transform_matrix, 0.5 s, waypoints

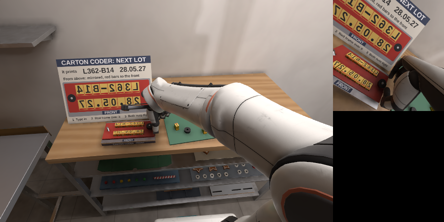R 526 170 37, -5 1 -100, 100 1 -5, 19, tips 24 38 155, 24 95 156, 9 61 105, -14 57 94, -30 55 85. Base. Camera 24 151 593, 73 -5 -68, -7 -100 0
matrix: -0.009 0.999 -0.048 0.526 1.000 0.010 0.011 0.170 0.011 -0.048 -0.999 0.037; gripper: 0.019; thumb: 0.024 0.038 0.155; index: 0.024 0.095 0.156; middle: 0.009 0.061 0.105; ring: -0.014 0.057 0.094; little: -0.030 0.055 0.085
base: 0.000 0.000 0.000

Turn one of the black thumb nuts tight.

matrix: -0.009 0.999 -0.043 0.495 1.000 0.009 0.006 0.178 0.007 -0.042 -0.999 0.037; gripper: 0.018; thumb: 0.024 0.039 0.154; middle: 0.009 0.061 0.106; little: -0.029 0.055 0.085
